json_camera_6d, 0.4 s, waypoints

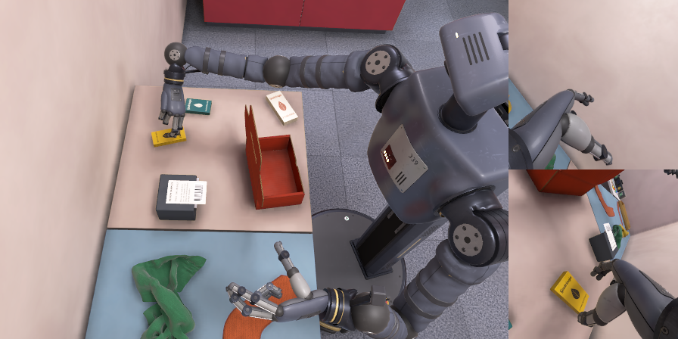R -274 -150 1292, -45 56 70, 32 83 -46, 74, tips 15 2 124, 24 91 126, 6 91 125, -10 40 66, -21 39 60. L 6 176 708, -69 -68 25, 69 -52 50, 96, tips 15 12 123, 24 -105 124, 6 -106 125, -10 -40 66, -21 -39 60. Base. Camera 1134, 6 -50 -86
{"right": {"position": [-0.274, -0.150, 1.292], "rotation": [0.837, -0.019, 0.547, 0.318, 0.830, -0.459], "gripper": 0.074, "thumb": [0.015, 0.002, 0.124], "index": [0.024, 0.091, 0.126], "middle": [0.006, 0.091, 0.125], "ring": [-0.010, 0.040, 0.066], "little": [-0.021, 0.039, 0.060]}, "left": {"position": [0.006, 0.176, 0.708], "rotation": [0.210, -0.512, -0.833, 0.693, -0.522, 0.497], "gripper": 0.096, "thumb": [0.015, 0.012, 0.123], "index": [0.024, -0.105, 0.124], "middle": [0.006, -0.106, 0.125], "ring": [-0.010, -0.040, 0.066], "little": [-0.021, -0.039, 0.060]}, "base": [0.000, 0.000, 0.000]}

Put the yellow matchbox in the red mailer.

{"right": {"position": [-0.286, -0.127, 1.320], "rotation": [0.847, -0.006, 0.531, 0.293, 0.838, -0.459], "gripper": 0.074, "thumb": [0.015, 0.003, 0.125], "index": [0.024, 0.091, 0.126], "middle": [0.007, 0.091, 0.125], "ring": [-0.010, 0.040, 0.066], "little": [-0.021, 0.039, 0.060]}, "left": {"position": [0.004, 0.177, 0.708], "rotation": [0.206, -0.512, -0.834, 0.694, -0.525, 0.494], "gripper": 0.096, "thumb": [0.015, 0.012, 0.123], "index": [0.023, -0.106, 0.124], "middle": [0.006, -0.106, 0.125], "ring": [-0.010, -0.040, 0.066], "little": [-0.021, -0.039, 0.060]}, "base": [0.000, 0.000, 0.000]}
